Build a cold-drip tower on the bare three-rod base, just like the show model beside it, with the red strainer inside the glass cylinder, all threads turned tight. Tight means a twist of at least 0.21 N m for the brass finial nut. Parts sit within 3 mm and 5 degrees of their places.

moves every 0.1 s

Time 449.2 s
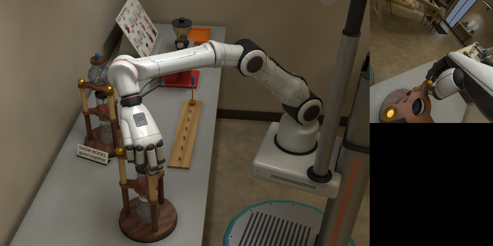C536 R474731515500600501541500409019t521544677i534584678m509584678r486558592l470556583e550677584

R501502501t503533488i497482494m499485493r500500496l501500496
Rt503534488m499485493r500500496l501501496
Rr500500496
Rr500501496l501501497
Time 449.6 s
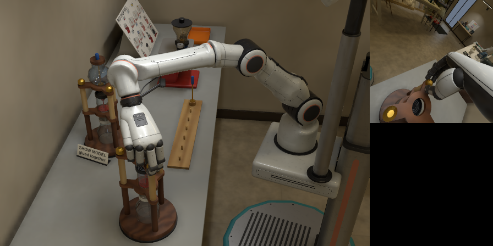C536 R474731515500600500541500409017t521545677i535583678m509584678r486557587l470557578e550677584

Rr500501496l500501497
hold
R501502501500503500500t504533488i496482493r499501496l500501497
R501501501500507500500
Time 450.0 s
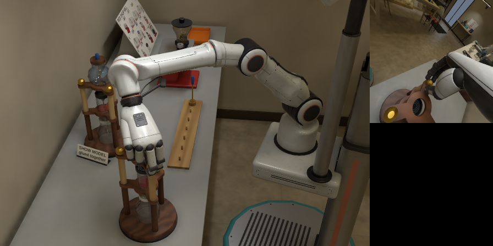C536 R474731515500600501538501407017t520545677i535583678m509584678r486558582l470558574e550676585

R501501501499511500500r499501497l500501497
R501500501499515500500
R501500501500517501500i496484494r500502499l500501499
R501500501500517501500
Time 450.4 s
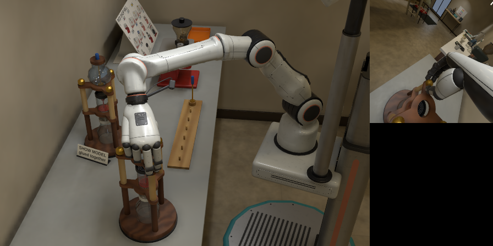C536 R475731515501600501517501401017t517545676i534581678m509585678r486560580l469559572e557670587

R500500501500517501500
R500499502500517500500t510533488m499483492r500501499
R500499502500517500500
R500499502500517501500
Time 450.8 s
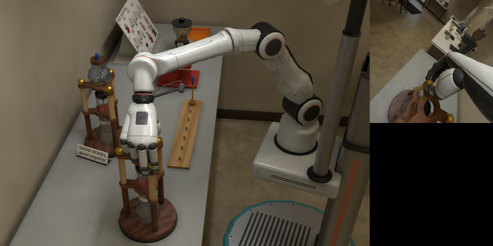C536 R475731515502600501492501400016t517546676i534581678m509585678r486561579l469560572e564664590

R501499501500517501500
R501499501500517501500
R501499502500517501500t513532488
R501499502500517501500
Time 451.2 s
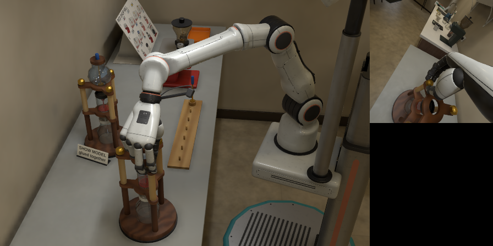C536 R475731515502600500467501405016t516546676i534581678m509586678r486561579l469560572e571660592

R501498502501517501500
R501498501501517500500
R501498501500517500500
R501498502500517501500t514532488i496485494m498482492
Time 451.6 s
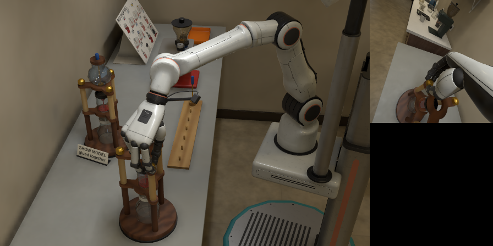C536 R475731515503600499445500417015t517547676i534581678m509585678r486561579l469560572e577657594

R501498502501517501500
R501498501501517501500
R501498501501518500500
R501498501501517500500t515532489i496484494
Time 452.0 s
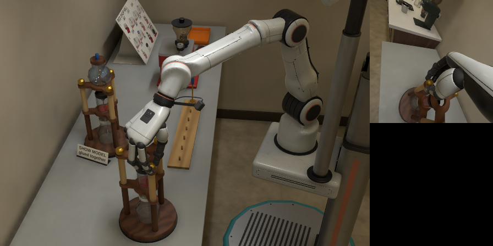C536 R475731515502600498426500433014t517547676i534581678m507585677r486561579l469560572e582655595

R501498501500513500500
R501498502500508501500
R501498502500506500500
R501498502501506500500
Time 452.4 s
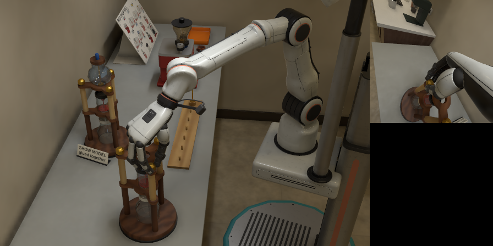C536 R475731515501600497418500442014t520547676i534580678m507585678r486561579l469560572e585655595

R501499501501507500500
R501499501500507500500
R501499502500507499500
R501499501500500500500
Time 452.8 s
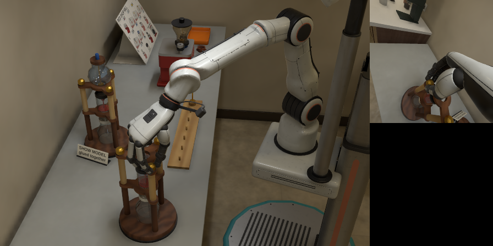C536 R475731515501600498414500448014t519547676i534580678m507585678r486561579l469560572e585654595

hold
hold
hold
hold
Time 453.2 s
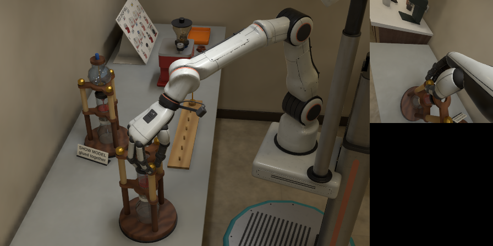C536 R475731515501600498416499446014t520547676i534580678m507585678r486561579l469560572e585654595

Rt512528490i496486494m500484493
Rt505513496i498494498m500493497
Rt499500500i501500500m500500501
Rt500499500i500501500m500501500
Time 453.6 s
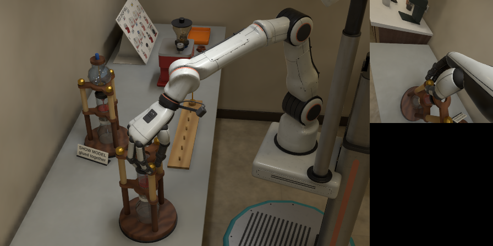C536 R475731515501600498416499446017t519545677i535581678m507586678r486561579l469560572e585654595

Rt501499500i500502500m500502500
Rt501499500i499502500
Rt501497500i500503500m500503500
Rt501491500i500513500m501510500r500500504l501497504
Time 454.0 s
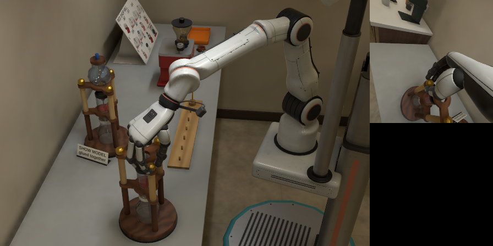C536 R475731515501600498415499447024t520542677i534585678m507590678r486561580l469559572e585654595

Rt501493500i500515499m501511500r500498505l500498504
Rt501496500i499510500m501506500r500497510l501498508
Ri499502500m501500500r500499506l501499505
Rr499500505l500500502
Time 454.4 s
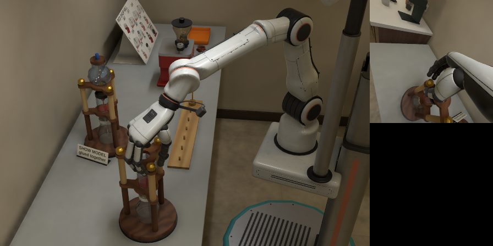C536 R475731515501600498415499447040t521537677i534597678m508598678r486558589l470556580e585654595

Rr500500503l500500502
Rr500500503
Rr500500502l501500502
Rr500499502l501500502
hold
Rl500499502
hold
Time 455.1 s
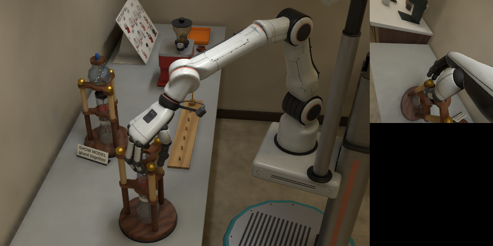C536 R475731515501600498415499447039t521536677i533596678m509597678r486557594l469556584e585654595

hold
R500500501l501500500
hold
hold
hold
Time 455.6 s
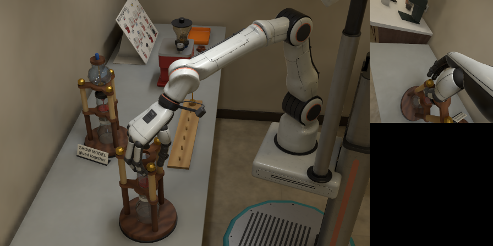C536 R475731515501600498415499447039t521536677i533596678m509597678r486557594l470556584e585654595

R501489501
R500480501t500499500i500501500m500501500
R500479502500497500500
R499485502500494500500
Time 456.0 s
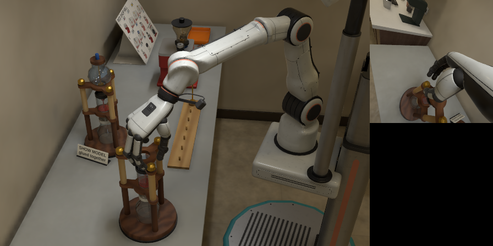C536 R474725515501600498417499444040t521536677i533597678m509597678r486557594l470556584e585654595

R497487504501489501500
R495488506501485501500
R493488507501483501500
R490487508500482500500
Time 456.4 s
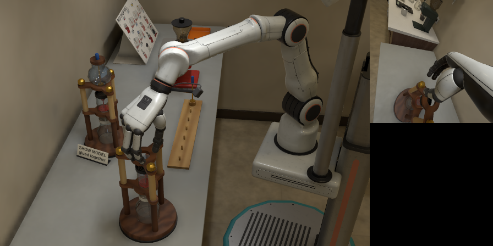C536 R472720517499600500432499427041t521536677i533597678m509598678r486557594l470556584e582655595

R489486509500482500500
R486488512500482500500
R482490515500481500500
R478494517499481499500
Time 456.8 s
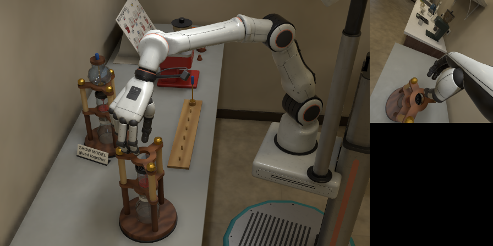C536 R465715522498600500456499410041t521536677i533597678m509598678r486557594l470556584e572659594

R474502521499482499500
R470510525500482499500
R470518525500482498500
R473524523500484498500
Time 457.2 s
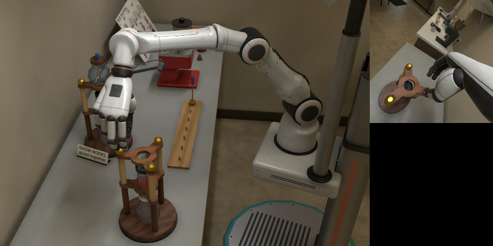C536 R452720531500600499482499402041t521536677i533597678m509598678r486557594l470556584e553671594

R482524516500489499500
R492521508500494500500
R499517503
R501515502
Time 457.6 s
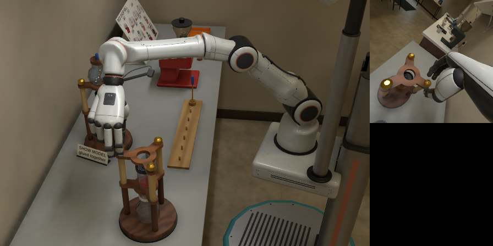C536 R448729535500600499490499401041t521535677i533597678m509598678r486557594l470556584e545678594

R501509501
R502502500500500500500
R502499500
hold
Rt501503500i500498500m500497500
Rt501505500i500496500m500495500
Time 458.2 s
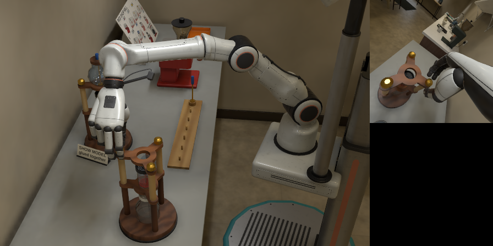C536 R448730535500600499490499401040t521536677i533597678m509597678r486557594l470556584e545678594

Rt500505500i500496500m500495500
Rt500504500i500496500m500495500
Rt500504500i500496500m500495500
Rt500504500i500496500m500495500
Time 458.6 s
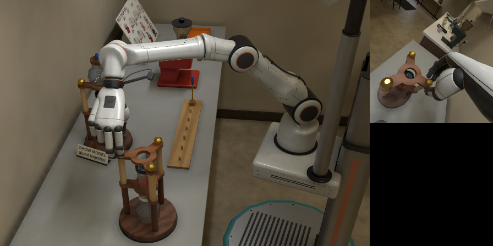C536 R448731535500600499490499401027t521542677i533591678m509590678r486557594l470556584e545678594

Rt500504500i500496500m500495500
Rt500504500i500496500m500495500
Rt500499500i500495500m500495500
Rt500506498i500498499m500497498
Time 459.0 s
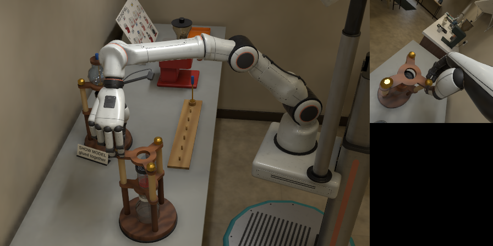C536 R448730534500600499490499401021t521544677i534587678m509585679r486557594l470556584e545678594

Rt501518494i499493497m500493496r500501497l500500497
Rt503530490i498488496m499488494r500500496l501500496
Rt503531489i498486496m499486494r500500496
Ri497486495r500500496l501501496
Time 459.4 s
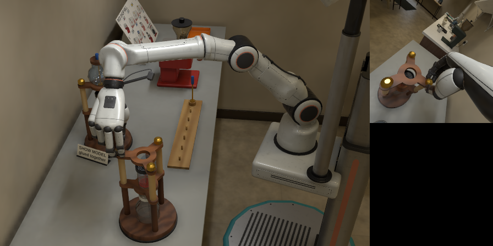C536 R448731535500600499490499401017t521547676i534587678m509584677r486557589l470556580e545678594

Ri497485495r500500496
Rt504530489r500501496l501501497
Ri498486495r500501496l500501497
hold
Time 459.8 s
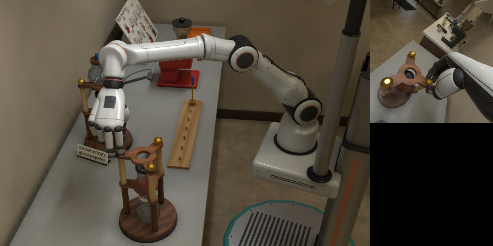C536 R448731535500600499490499401017t521547676i534586678m509584677r486558584l470557576e545678594

Rr499501496l500501497
R502497500
Rr499501497l500501498
hold
Rr500502498l500501499
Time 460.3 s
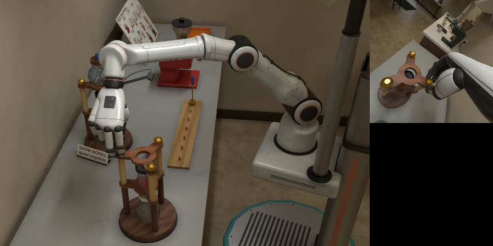C536 R448731535500600499490499401017t521547676i534586677m509584677r486560580l469559573e545678594

hold
hold
R502497500500502500500
R502497500500504500500
R502497500500508500500
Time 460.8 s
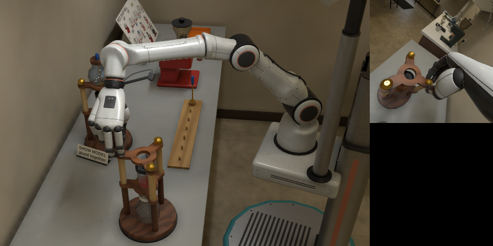C536 R448731534501600499486499401017t521547676i534586677m509583677r486560580l469559572e546677594

R502497500500513501500
R502497501500516501500
R502497501500517500500
R502497500500517500500
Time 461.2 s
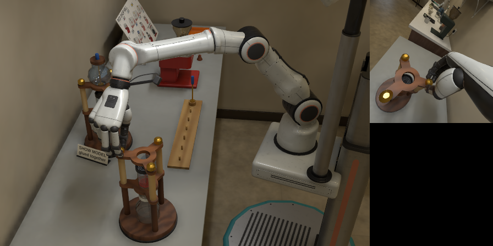C536 R448731535501600499463499407017t521547676i534586677m509584677r486560580l469559572e553670595

R502497500501517501500
R502497500501517501500
R502497500500517501500
R502497500500517500500
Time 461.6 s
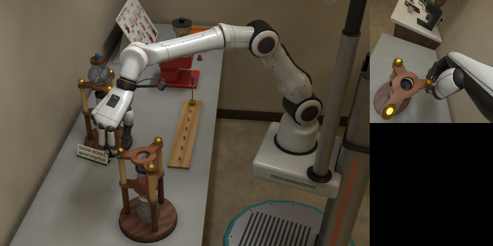C536 R448731535501600499441500419017t521547676i534586677m509584677r486560580l469559572e561665595

R502497500500517500500
R501497500501517501500
R502497500501517501500
R502497500500517500500
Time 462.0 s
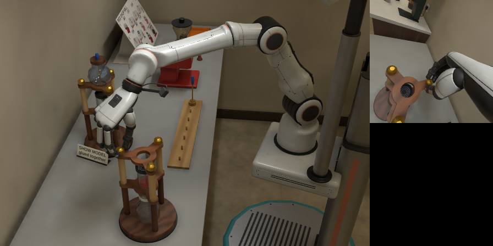C536 R448731535501600499422500437017t521547676i534586677m509584677r486560580l469559572e566662595

R501497500500517500500
R501497500501516501500
R502497500501516501500
R501497500501517500500
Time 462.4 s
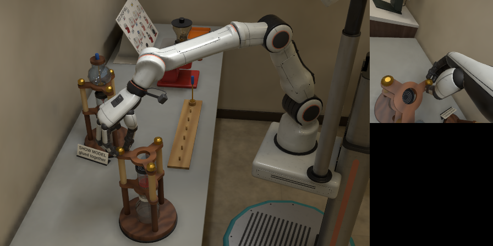C536 R448731535501600498409500458017t521547676i534586677m509584677r486560580l469559572e570660594

R501497500501517500500
R501497500501517501500
R501497500500517501500
R501497500500516500500t505531488i497486495r499501500
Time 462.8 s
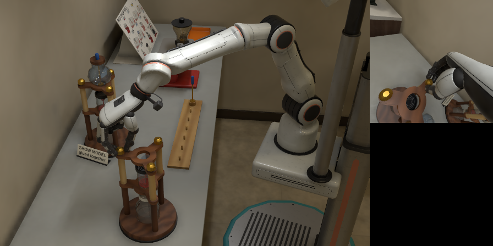C536 R448731535500600497402500483017t521547676i534586677m509584677r486560580l469559572e572659592

R501497500501516500500
R501497500501517500500
R501497500501517500500
R501497500501513500500
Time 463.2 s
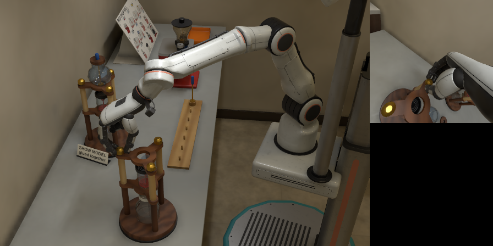C536 R448731535500600497400500507017t521547676i533586677m509584677r485561580l469559572e572660590

hold
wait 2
Rt502516495i499492497m500493497
Rt499500500i500499500m500499500
Rt500499500i500501500m500501500
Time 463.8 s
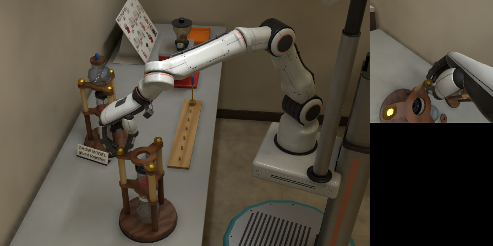C536 R448731535500600498400500510018t521546676i533587678m509584678r485561580l469559572e571661589

R501497501t500499500i500502500m500502500
Rt500499500i500502500m500502500
Rt500499500i500503500m500502500
Rt500493499i500508500m500511499r500499502l501497503
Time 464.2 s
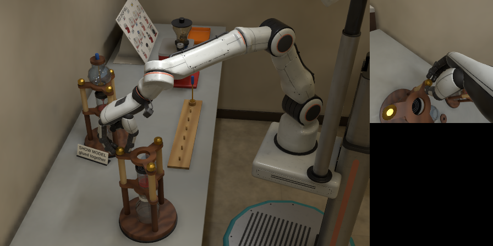C536 R448730535500600498400500510023t521543677i533589678m509586678r485561580l469559572e571661589

Rt501492499i500506500m500510499r500497509l500498504
Rt500494500m500507500r500499507l501498508
Rt500499501m500501501r500499504l501500505
Rr500500503l501500502
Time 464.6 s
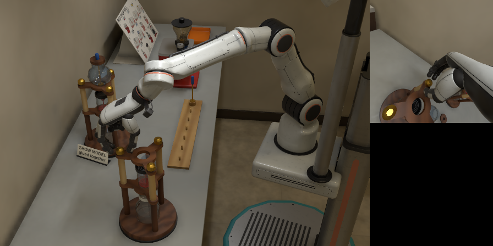C536 R448730535500600498400500510039t521536676i533595678m509597678r485559588l469557580e571661589

Rr500500503l500500502
Rr500500503l500500502
Rr500500503l500500502
Rl501500502
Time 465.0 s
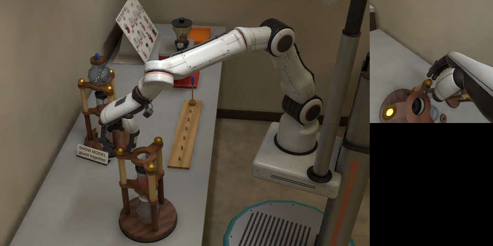C536 R448730535500600498400500510038t521537677i533595678m509596678r486558592l469557583e571661589

Rr500499502
Rl501499501
Rr500499501l501499501
R501500501
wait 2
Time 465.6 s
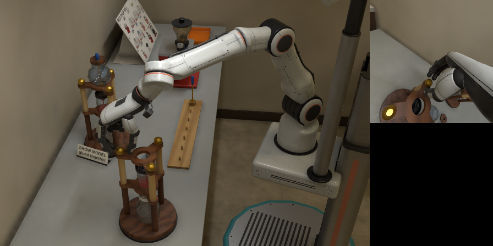C536 R448731535500600498400500510038t521537677i533595678m509596678r486557594l470556584e571661589

hold
R501498500500497500500t500499500i500502501m500501500
R501498500500493501500
R501499501500487501500i500501500
